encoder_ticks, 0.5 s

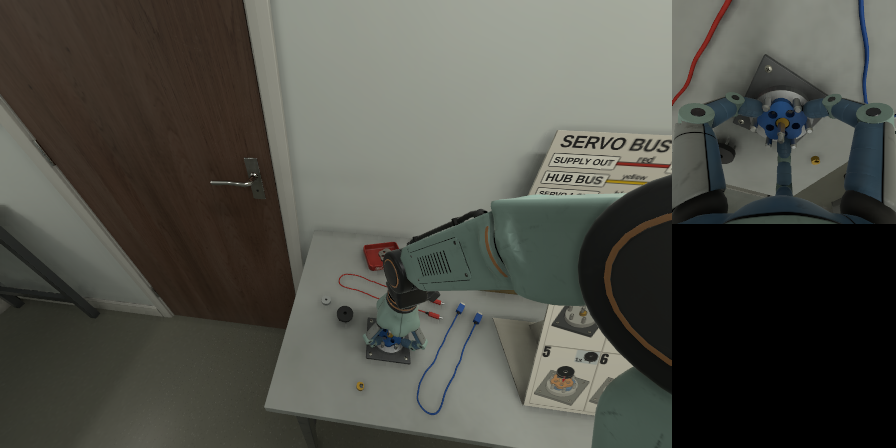R joints -19 14 121 -7 35 -157, 361 129 24, 1 -1 -100, -100 -3 -1, 49, tips 0 -33 134, 28 16 133, -28 16 133. Torso joints 188. Base. Camera 61 221 625, 74 10 -66, 13 -99 0
1831,2212,3422,1969,2443,259,49,0,-33,134,28,16,133,-28,16,133,188,0,0,2048

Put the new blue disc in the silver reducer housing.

1830,2190,3416,1973,2470,255,54,0,-35,136,30,16,135,-30,18,136,188,0,0,2048
